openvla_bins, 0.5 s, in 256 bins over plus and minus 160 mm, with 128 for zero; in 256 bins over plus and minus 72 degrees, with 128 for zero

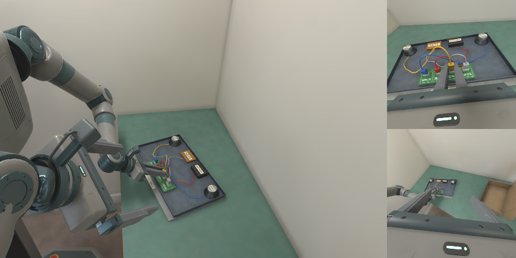R -118 94 504, 34 14 93, 55 77 -32, 128. L -139 189 1173, 67 27 69, 48 56 -68, 17. Base. Camera 929, 8 -79 -60

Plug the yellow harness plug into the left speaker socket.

128 128 128 128 128 128 255 127 134 133 128 128 128 0 128 128 128
